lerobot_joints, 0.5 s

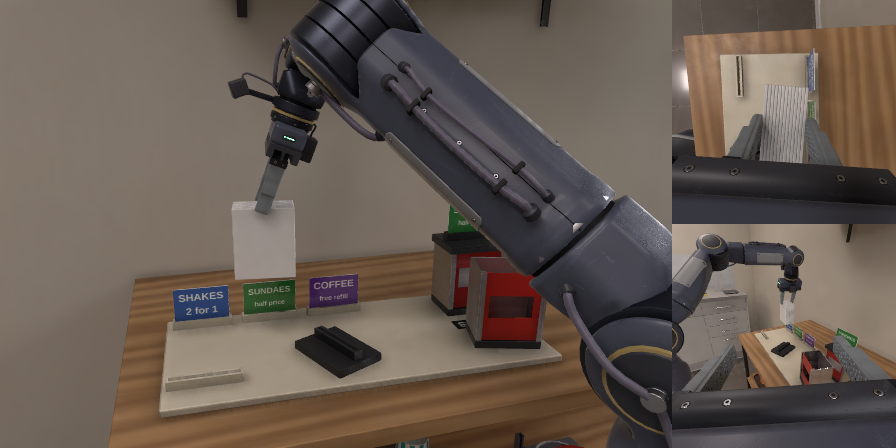R joints 10 1 0 131 75 72 41, 348 -67 347, 22 97 -7, 97 -22 9, 110. L joints 45 37 44 59 -65 89 -91, 508 553 246, -4 35 -94, 99 13 1, 48. Torso joints 526. Base. Camera -277 451 442, 96 -1 -28, -1 -100 1
{"right_j1.pos": 9.8, "right_j2.pos": 1.3, "right_j3.pos": -0.3, "right_j4.pos": 130.7, "right_j5.pos": 74.6, "right_j6.pos": 71.6, "right_j7.pos": 41.0, "right_grip.pos": 100, "left_j1.pos": 44.5, "left_j2.pos": 37.4, "left_j3.pos": 43.9, "left_j4.pos": 58.7, "left_j5.pos": -65.2, "left_j6.pos": 88.6, "left_j7.pos": -90.6, "left_grip.pos": 43, "t1.pos": 525.7, "forward.pos": 0.0, "left.pos": 0.0, "turn_left.pos": 0.0}

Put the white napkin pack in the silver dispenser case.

{"right_j1.pos": 9.8, "right_j2.pos": 1.4, "right_j3.pos": -0.3, "right_j4.pos": 130.7, "right_j5.pos": 74.6, "right_j6.pos": 71.6, "right_j7.pos": 40.9, "right_grip.pos": 100, "left_j1.pos": 31.2, "left_j2.pos": 33.9, "left_j3.pos": 46.6, "left_j4.pos": 67.7, "left_j5.pos": -63.6, "left_j6.pos": 96.7, "left_j7.pos": -75.5, "left_grip.pos": 35, "t1.pos": 526.1, "forward.pos": 0.0, "left.pos": 0.0, "turn_left.pos": 0.0}
